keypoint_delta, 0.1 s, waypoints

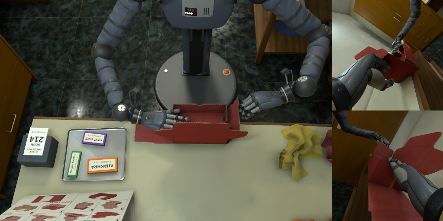R -50 1207 501, 67 74 -6, 70 -66 -28, 29, tips 55 104 74, 27 144 97, 4 153 102, -17 144 98, -40 122 86. L 228 1104 497, -50 80 -33, 85 52 -4, 30, tips 15 -24 124, 21 -69 125, 4 -69 125, -12 -70 122, -27 -72 109. Base. Camera 1218, -6 90 42, 100 7 0

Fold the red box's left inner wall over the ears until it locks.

R501507500495504505502498501t500499502i500500500m500500500r500500500l499497503 L426500508539493462525502462t500500500i500500500m499500500r500500500l500500500 B500500500
